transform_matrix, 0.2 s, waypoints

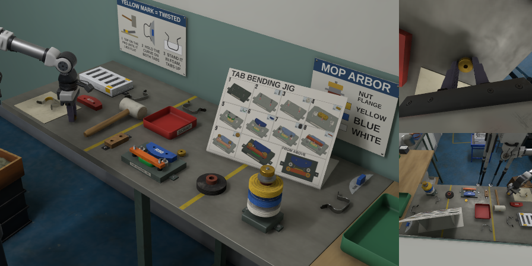R 607 57 817, 0 0 -100, -77 -63 0, 29. Base. Camera -415 -1463 1816, 65 56 -52, 66 -75 2
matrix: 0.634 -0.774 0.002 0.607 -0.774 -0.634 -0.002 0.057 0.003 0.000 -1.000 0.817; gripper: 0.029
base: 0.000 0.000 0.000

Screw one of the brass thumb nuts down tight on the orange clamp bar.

matrix: 0.636 -0.772 0.002 0.608 -0.772 -0.636 -0.002 0.058 0.003 0.000 -1.000 0.817; gripper: 0.000
